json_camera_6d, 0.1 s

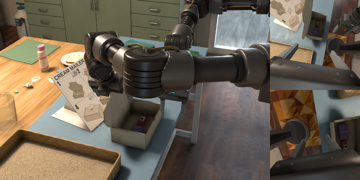R 147 102 1380, -5 94 35, -95 -15 27, 69. L -73 20 1209, 18 48 86, 94 17 -29, 110. Base. Camera 982, -1 -85 -53
{"right": {"position": [0.147, 0.102, 1.380], "rotation": [-0.307, 0.320, -0.896, -0.951, -0.149, 0.272], "gripper": 0.069}, "left": {"position": [-0.073, 0.020, 1.209], "rotation": [0.284, -0.860, 0.425, 0.941, 0.165, -0.294], "gripper": 0.110}, "base": [0.000, 0.000, 0.000]}

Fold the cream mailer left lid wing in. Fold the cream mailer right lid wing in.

{"right": {"position": [0.135, 0.063, 1.417], "rotation": [-0.310, 0.286, -0.907, -0.949, -0.151, 0.277], "gripper": 0.029}, "left": {"position": [-0.058, 0.040, 1.255], "rotation": [0.286, -0.857, 0.428, 0.941, 0.168, -0.293], "gripper": 0.070}, "base": [0.000, 0.000, 0.000]}
